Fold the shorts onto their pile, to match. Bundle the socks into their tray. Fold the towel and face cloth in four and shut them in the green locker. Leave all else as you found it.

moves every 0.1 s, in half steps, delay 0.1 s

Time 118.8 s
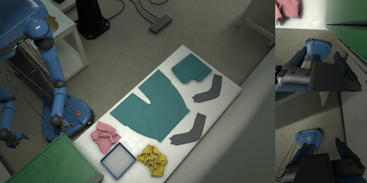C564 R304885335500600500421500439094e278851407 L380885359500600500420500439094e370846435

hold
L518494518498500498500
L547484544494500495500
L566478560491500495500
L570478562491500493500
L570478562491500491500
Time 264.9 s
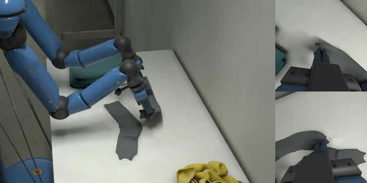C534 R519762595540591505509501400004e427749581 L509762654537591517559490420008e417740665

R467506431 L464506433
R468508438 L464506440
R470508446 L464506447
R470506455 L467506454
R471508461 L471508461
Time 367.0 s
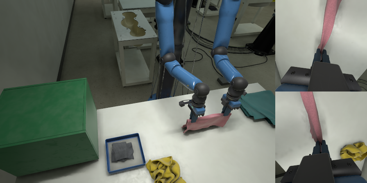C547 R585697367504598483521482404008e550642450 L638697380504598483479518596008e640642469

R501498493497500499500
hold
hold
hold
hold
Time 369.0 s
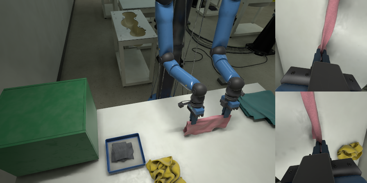C547 R584701370506595470522470407008e547646460 L638701382506595470479530593008e639646479

R491526536485500496500 L491526536485500496500
R490528538482500496500 L491526540482500496500
R491528540482500496500 L493528539482500496500
R492526538482500496500 L492528538482500496500
R493526535480500496500 L491526536480500496500
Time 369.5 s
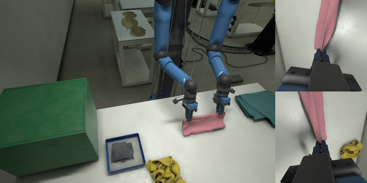C547 R582709380510589455520454413008e539649477 L635709392510589456481545587008e640649497

R492528533480500496500 L493526535480500496500
R492526533479498495500 L494526532480500496500
R492526533479500495500 L493526530480500496500
R494524532482500496500 L493526530482500496500
R493524530483500497500 L494524532482500496500
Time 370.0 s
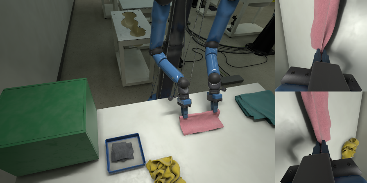C547 R580716389513580441518439422008e531649490 L634716401513580442482560578008e643649512

R494522528485500496500 L495522530482500496500
R494522528485500496500 L494522528485500496500
R495520525485500496500 L495520525486500498500
R495518525487500497500 L495518525487500497500
R494516528489500496500 L493516526489500496500
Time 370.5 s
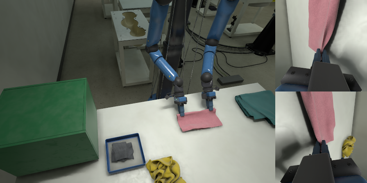C547 R578722396515570430516428432008e525648496 L632722408516570430484571568008e646648519

R493516526492498497512 L495514525490500498512
R496510515 L497508517
R498502505498500501500
hold
L501500497
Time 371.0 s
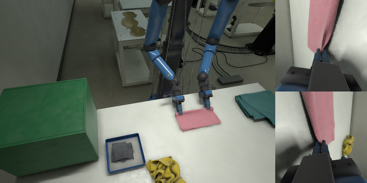C547 R577724401516566427516425436020e523647498 L631724413516566427485575565020e648648521

hold
hold
hold
hold
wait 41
R500500500499500498514 L500500500500500500514
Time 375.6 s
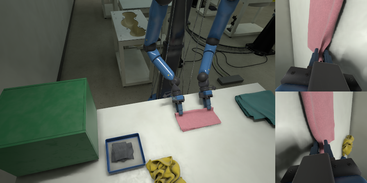C547 R577724401516566427516425436020e523647498 L631724412516566427485575565020e648648521

R501496497 L501496497
R502492495500500500520 L502492495500500500520
R502490495 L502490495
R501492497 L501492497
R496494509 L498494510
